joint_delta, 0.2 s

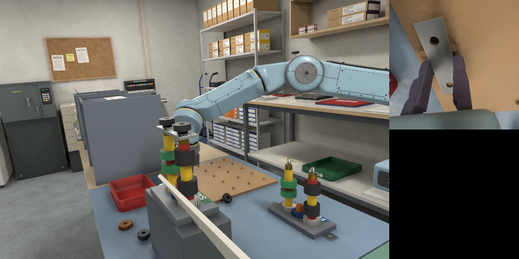R joints 31 70 9 44 -39 74 -131, 686 -362 30, 1 -16 -99, -100 0 -1, 27. Torso joints 534. Camera 981 324 344, -42 -88 -22, -89 45 -8

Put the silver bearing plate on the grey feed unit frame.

R499494500502499504498473
